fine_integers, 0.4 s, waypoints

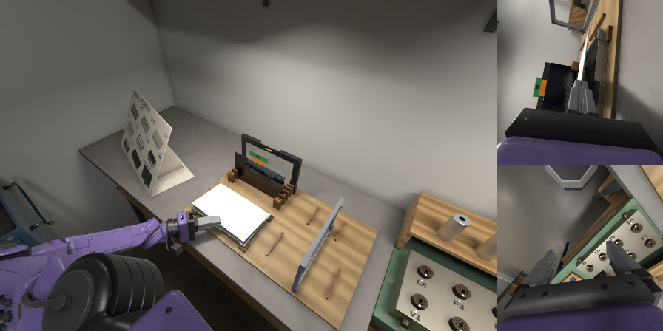R 400 -280 241, 0 0 -100, 57 82 0, 94. L 366 428 54, 85 -52 -12, -13 1 -99, 1. Base. Camera 112 56 701, 55 50 -67, 67 -74 0
40016,-27995,24149,-9430,-29947,64,9400,36595,42817,5376,-10142,16911,-15536,90,0,0,0

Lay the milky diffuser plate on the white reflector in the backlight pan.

40019,-28012,24142,-9429,-29947,63,9400,36874,42630,5337,-10115,16902,-15539,30,-1,0,0
